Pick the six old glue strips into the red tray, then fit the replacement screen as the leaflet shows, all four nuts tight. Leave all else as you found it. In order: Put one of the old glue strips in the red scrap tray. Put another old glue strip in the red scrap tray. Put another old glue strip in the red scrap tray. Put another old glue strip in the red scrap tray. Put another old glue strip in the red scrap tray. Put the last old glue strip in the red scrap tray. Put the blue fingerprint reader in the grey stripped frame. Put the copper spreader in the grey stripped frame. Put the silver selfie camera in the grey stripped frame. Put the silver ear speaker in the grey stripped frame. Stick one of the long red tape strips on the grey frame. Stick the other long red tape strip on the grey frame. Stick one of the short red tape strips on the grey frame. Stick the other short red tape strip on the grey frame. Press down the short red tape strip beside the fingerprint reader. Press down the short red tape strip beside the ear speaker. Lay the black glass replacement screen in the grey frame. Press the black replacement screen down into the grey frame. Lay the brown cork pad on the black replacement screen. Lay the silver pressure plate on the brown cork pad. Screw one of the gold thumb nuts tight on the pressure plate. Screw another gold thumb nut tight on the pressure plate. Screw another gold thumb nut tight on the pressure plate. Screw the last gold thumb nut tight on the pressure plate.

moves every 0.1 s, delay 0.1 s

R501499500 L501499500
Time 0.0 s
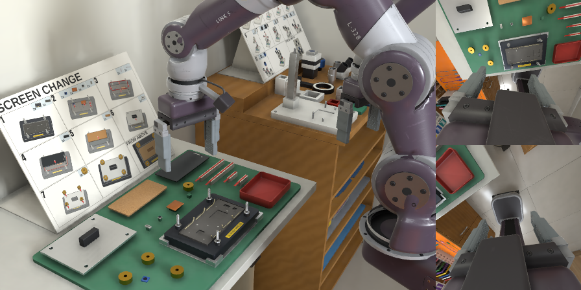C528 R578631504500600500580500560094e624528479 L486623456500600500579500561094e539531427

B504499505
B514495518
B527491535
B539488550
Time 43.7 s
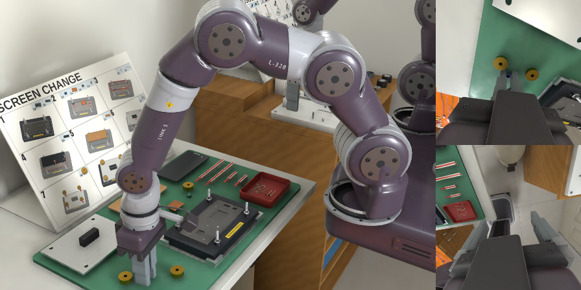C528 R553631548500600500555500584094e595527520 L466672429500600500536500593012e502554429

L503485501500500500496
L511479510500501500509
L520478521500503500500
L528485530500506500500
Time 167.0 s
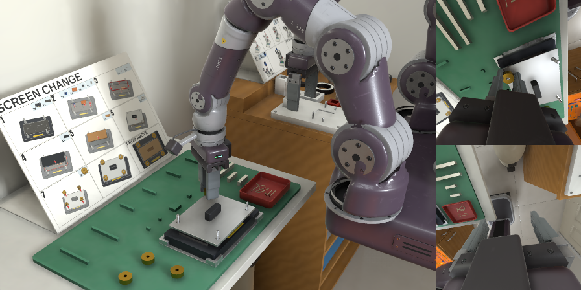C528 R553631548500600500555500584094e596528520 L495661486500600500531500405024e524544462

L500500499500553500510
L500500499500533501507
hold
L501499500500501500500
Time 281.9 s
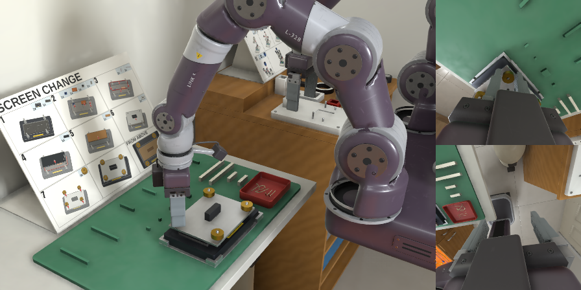C528 R553631548500600500555500584094e597529519 L479661461501600499478501598031e515545448

L501499499501443500500
L501499500501443500500
L501499500500443501500
L501499500500443501500
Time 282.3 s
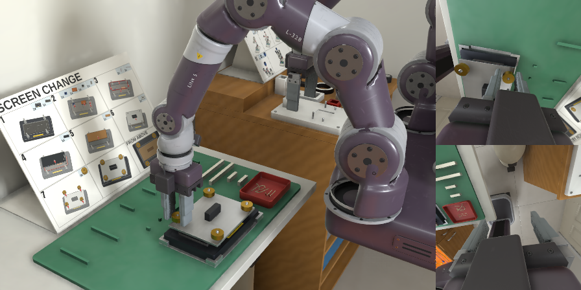C528 R553631548500600500555500584094e597529519 L479661461501600500411501545031e515545447

L501499500500443500500
L501499499500443500500
L501499499500443500500
L501499500500447500489
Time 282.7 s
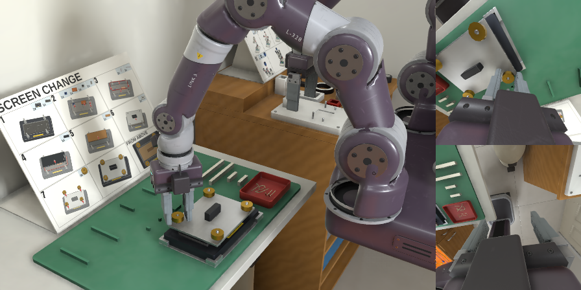C528 R553631548500600500555500584094e597529519 L479661461500600500408500460031e515545448

L501499500500467500500
hold
L501499500500499501493
hold
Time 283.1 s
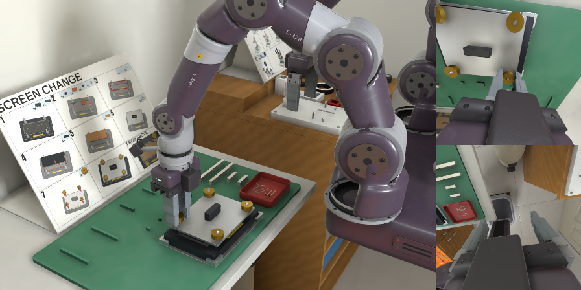C528 R553631548500600500554500584094e597529519 L479661461501600500440501420025e515545447

L501499500500500500504
hold
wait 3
L501499500500525500500
L501499500500549500500
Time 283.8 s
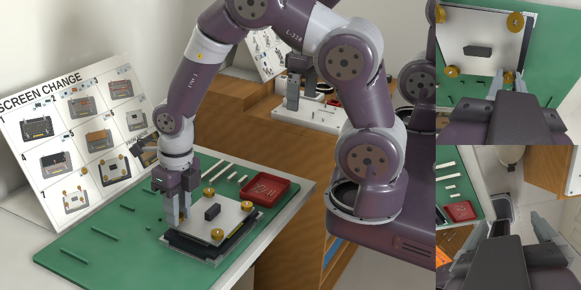C528 R553631548500600500555500584094e597529519 L479661461500600500440500420025e515544448

L501499500500556500500
L501499500500557500500
L501499500500557500500
L501499500500557500500
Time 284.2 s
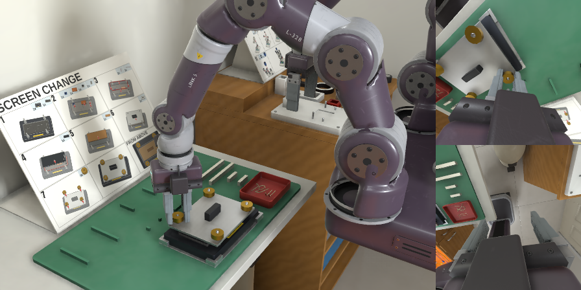C528 R553631548500600500554500584094e597529519 L479661461500600500401500488025e515545448

L502500500500557500500
L502500500500557500500
L502500500500557500500
L502500500500557500500
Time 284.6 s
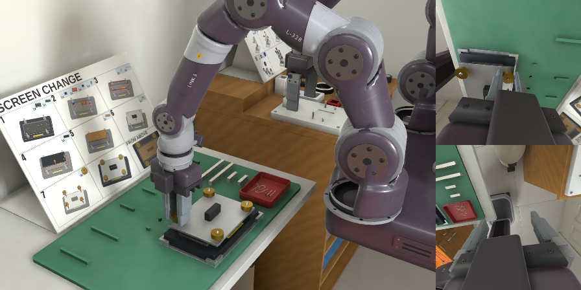C528 R553631548500600500554500584094e597529519 L479661461500600500428500569025e515545448

L502500500500557499500
L502500499500557499500
L502500499500557500500
L502500499500557500500
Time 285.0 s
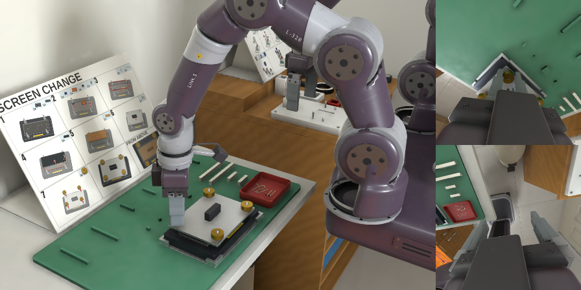C528 R553631548500600500555500584094e597529519 L479661461500600500508500600024e515545448

L502500499500557500500
L502500499499557500500
L502500499499557500500
L502500499500557500500
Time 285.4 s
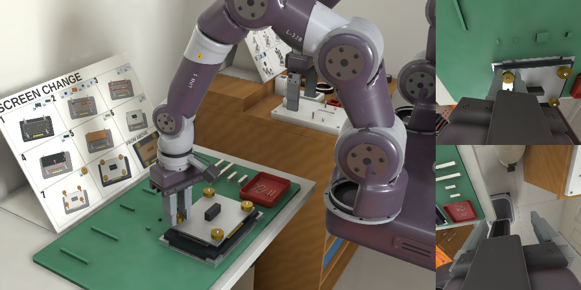C528 R553631548500600500555500584094e597529519 L479661461500600500582500558024e515545448

L502500499500557500500
L502500499499557500500
L502500499499557500500
L501500499500557500500
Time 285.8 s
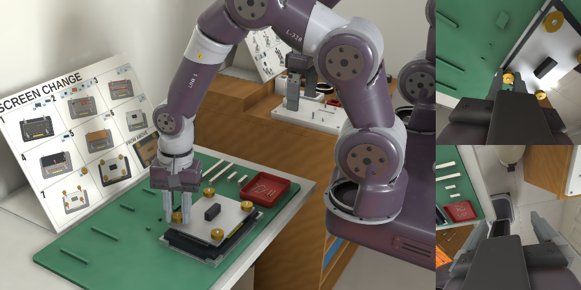C528 R553631548500600500555500584094e597529519 L479661461500600500597500474024e515545448

L501500499500557500500
L501500499500557500500
L501500499500557500500
L501500499500553500510
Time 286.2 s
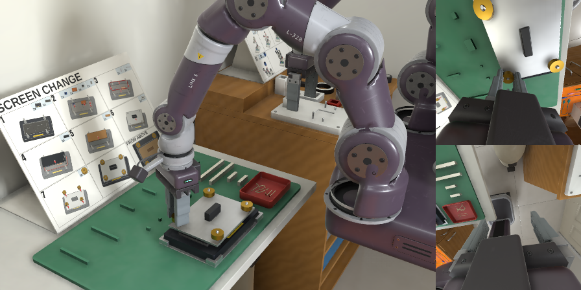C528 R553631548500600500554500584094e597529519 L479661461500600500541500409024e515545448

L501500499500533500507
L501499499500511500500
hold
L501499500500496500500
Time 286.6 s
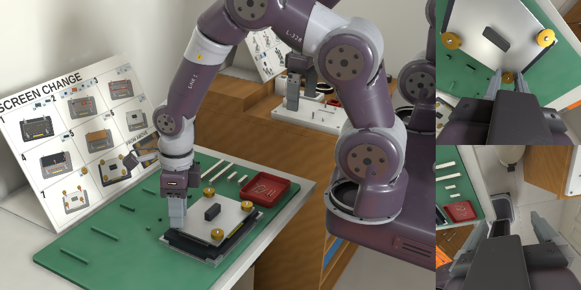C528 R553631548500600500555500584094e597529519 L480661461501600500491500400031e515545447

L501499500500475500500
L500499500500453500500
L500499499500445500500
L501499499499443500500
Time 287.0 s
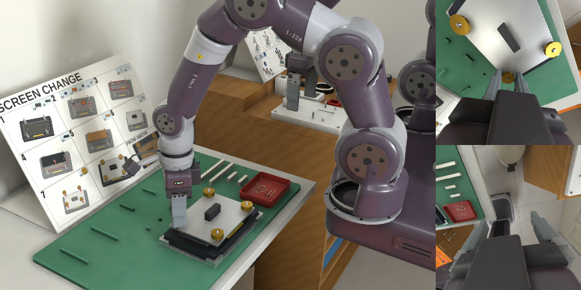C528 R553631548500600500555500584094e597529519 L479661461501600500528500404031e515545447

L501499500499443500500
L501499500500443501500
L501500500500443501500
L501499500500443500500
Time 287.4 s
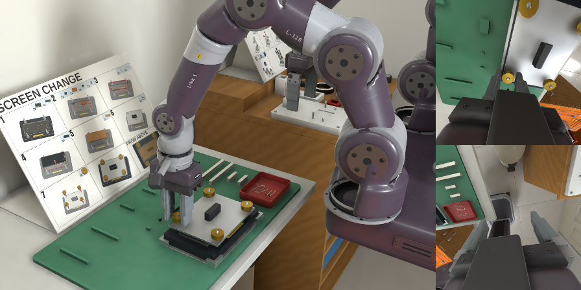C528 R553631548500600500555500584094e597529519 L479661461500600500592500460031e515545448

L501499500500443500500
L501499499500443500500
L501499499500443500500
L501499500500443500500
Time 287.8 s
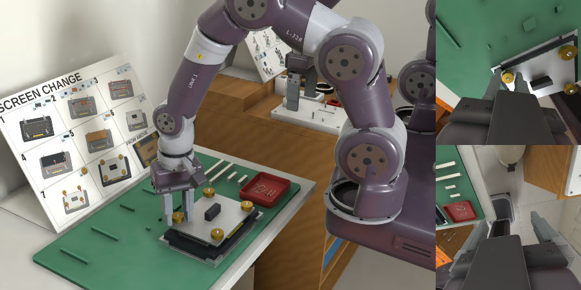C528 R553631548500600500555500584094e597529519 L479661461500600500589500546031e515545448

L501499500500443500500
L501499499500444500500
L501499499500444500500
L501499500500443501500
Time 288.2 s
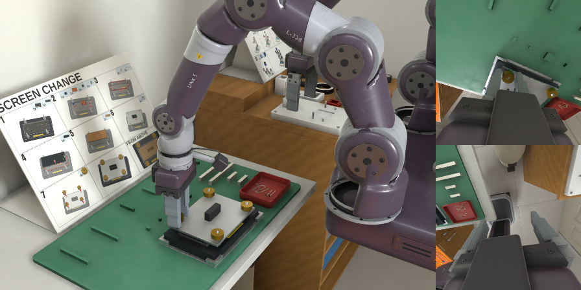C528 R553631548500600500555500584094e597529519 L479661461501600500522500598031e515545448

L501499500500443501500
L501499500500443500500
L501499500500443500500
L501500499500443500500
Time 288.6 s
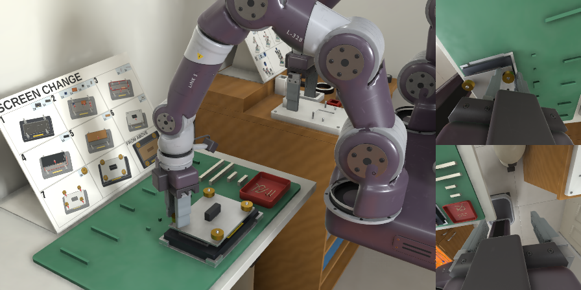C528 R553631548500600500555500584094e597529519 L479661461500600499438501579031e515545448

L501499499500443501500
L501499500500443501500
L501499500500444501500
L501499500500444500500
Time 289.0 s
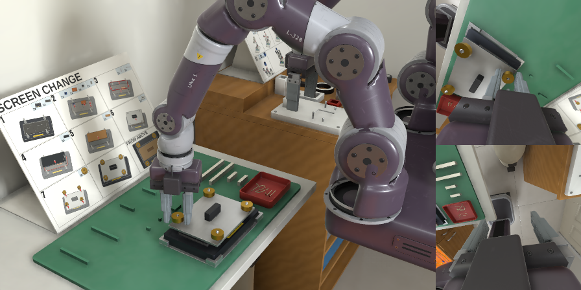C528 R553631548500600500555500584094e597529519 L479661461500600500400500502031e515545448

L501499500500443500500
L501499499500447501489
L501499499500468501500
L501499499500489500492
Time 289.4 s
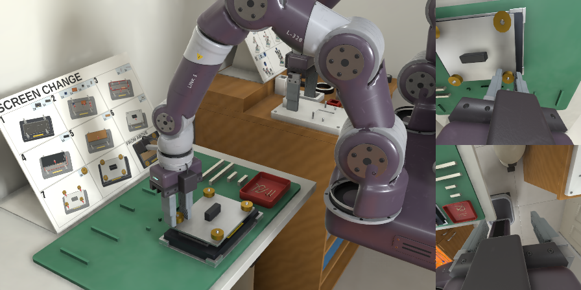C528 R553631548500600500555500584094e597529519 L479661461500600500432500426025e516545448

hold
hold
L501499499500501500504
hold
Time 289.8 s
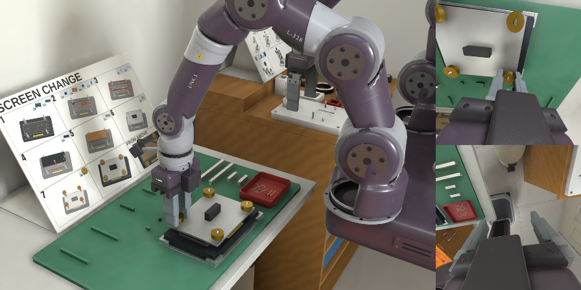C528 R553631548500600500555500584094e597529519 L479661461500600500440500420025e515545447

hold
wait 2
L501499499500524500500
L501499499500549500500
L501499500500556500500
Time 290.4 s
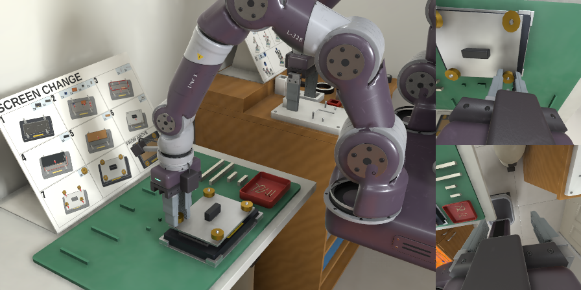C528 R553631548500600500555500584094e597529519 L479661461500600500428500430025e515545447

L501499500500557500500
L501499500500558500500
L502499499500557500500
L502499499500557500500
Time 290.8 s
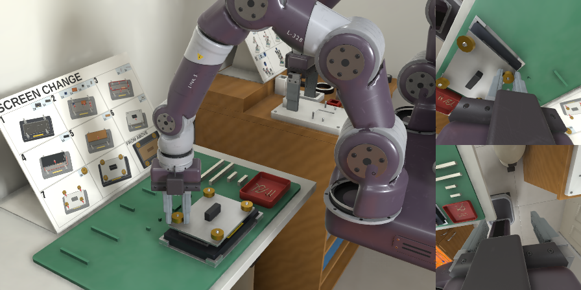C528 R553631548500600500554500584094e597529519 L479661461500600500401500510025e516545448

L502499499500557500500
L502500499500557499500
L502500499500557499500
L502500499500557500500
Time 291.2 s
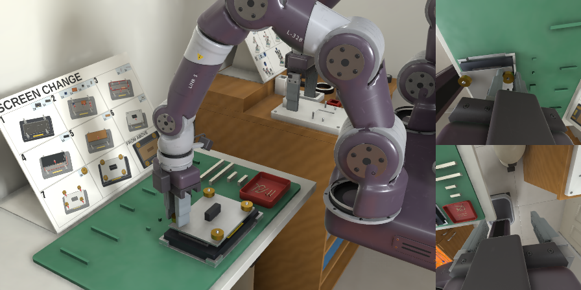C528 R553631548500600500555500584094e597529519 L479661461500600500445500583025e516545447

L502500499500556500500
L502500499499556500500
L502500499499557500500
L502500499499557499500
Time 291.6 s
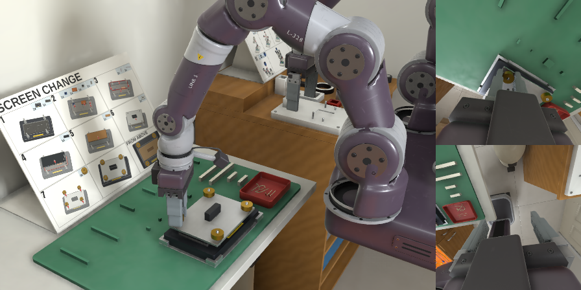C528 R553631548500600500555500584094e597529519 L479661461500600500529500596025e516545447

L502500499499557499500
L502500499500557500500
L502500499500557500500
L502500499500557500500
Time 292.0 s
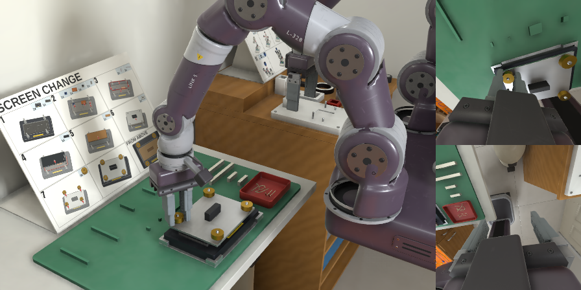C528 R553631548500600500554500584094e597529519 L479661461500600500592500539025e515545447

L502500499500557500500
L502500499500557500500
L501500499500556500500
Re500501500 L501500499500556500500e497498502
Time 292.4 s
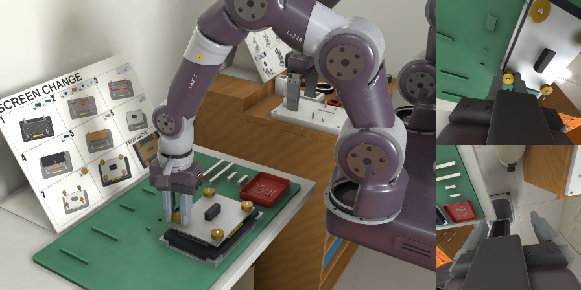C528 R553631548500600500555500584094e597529519 L479661461500600500588500453025e515545447

L501500499500557500500
L501500499500557500500
L501500499500553500510
L501500499500533500506
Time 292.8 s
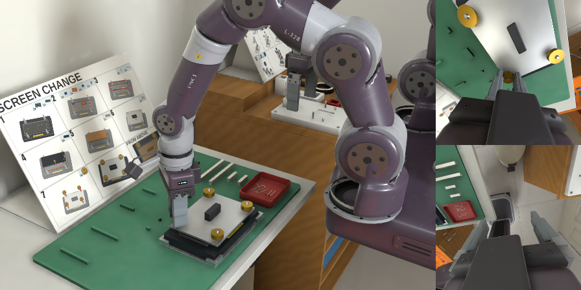C528 R553631548500600500554500584094e597529519 L479661461500600500521500402025e515545448

hold
hold
L501499500500496500500
L501499500500475500500
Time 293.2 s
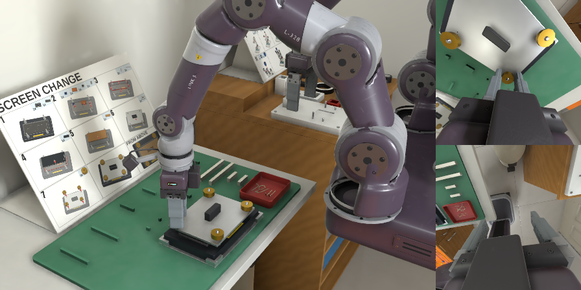C528 R553631548500600500554500584094e597529519 L479662461501600500492500400031e514545448

L501499500500454501500
L501499500500444501500
L501499500500443500500
L501499499500443500500
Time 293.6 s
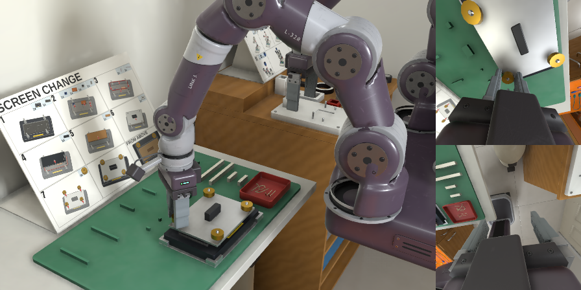C528 R553631548500600500554500584094e597529519 L480662461500600500549500413031e515545448

L501499499500443500500
L501499500500443500500
L501499500500443500500
L501499500500443500500
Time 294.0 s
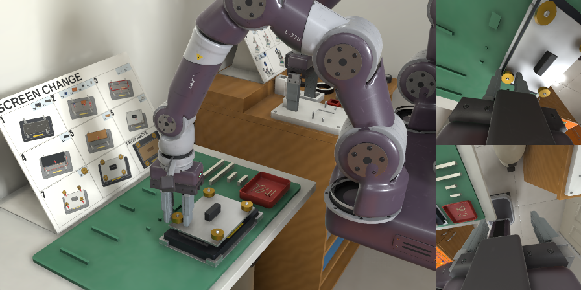C528 R553631548500600500555500584094e597529519 L479661461500600500598500482031e515545448

L501499499500443500500
L501499499500443500500
L501499500500443500500
L501499500500444500500
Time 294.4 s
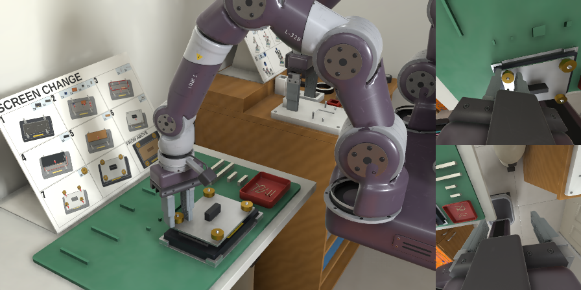C528 R553631548500600500555500584094e597529519 L480661461500600500576500565031e515545448

L501499500500443500500
L500499500500443500500
L500499499500444500500
L501499499500443501500
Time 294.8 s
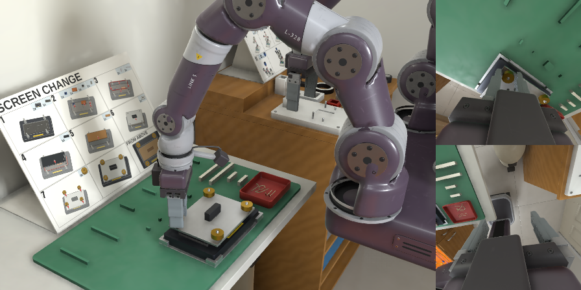C528 R553631548500600500555500584094e597529519 L479661461501600500499500600031e515545448

L502499500500443501500
L501499500500443500500
L501499500500443500500
L501499500500443501500
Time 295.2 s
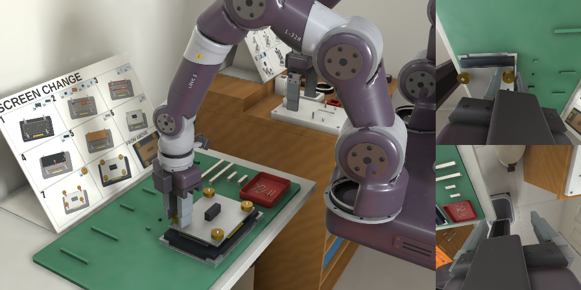C528 R553631548500600500555500584094e597529519 L480661461501600500423501563031e515545448

L501499499500443501500
L501499499500443500500
L501499500500443500500
L500499500500443501500
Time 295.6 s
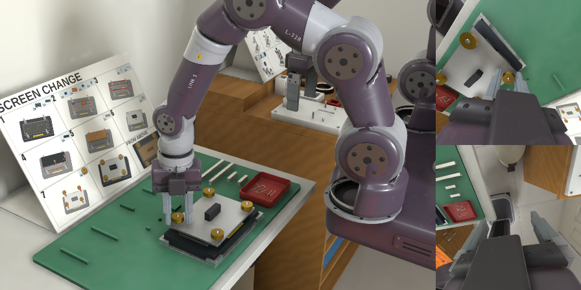C528 R553631548500600500555500584094e597529519 L480661461501600500402501480031e515545448

L501499500500447501489
L501499500500468500500
L501499500500489500500
hold
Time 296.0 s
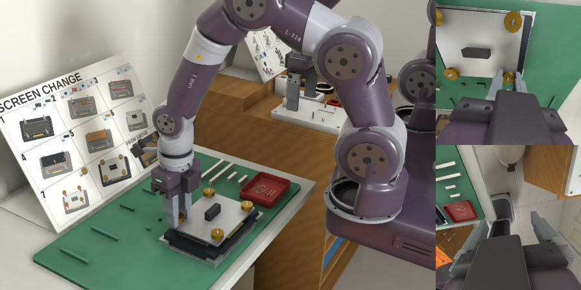C528 R553631548500600500555500584094e597529519 L479661461501600500439500421025e515545448

L501499500500500500493
L501499500500500500504
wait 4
L501499500500525500500
L501499500500550500500
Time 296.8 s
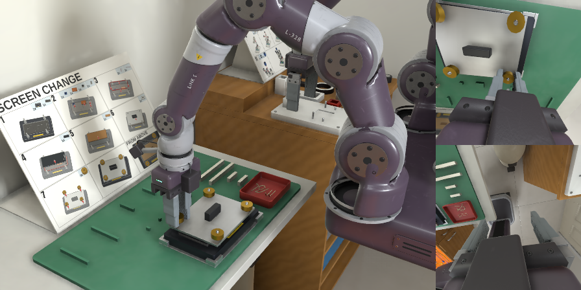C528 R553631548500600500554500584094e597529519 L479661461501600500436500423025e515545448

L501499500500557500500
L501499500500557500500
L501499500500557500500
L501499500500557500500
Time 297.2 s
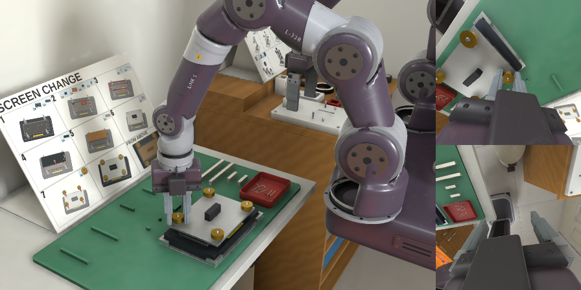C528 R553631548500600500554500584094e597529519 L479661461500600500400500499025e515545448

L502500500500557500500
L502500500500557500500
L502500500500557499500
L502500500500557499500
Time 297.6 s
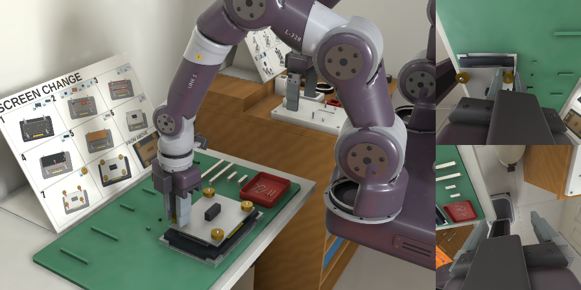C528 R553631548500600500555500584094e597529519 L479661461500600500436500577025e515545448

L502500500500557499500
L502500499500557500500
L502500499500557500500
L502500499500557499500
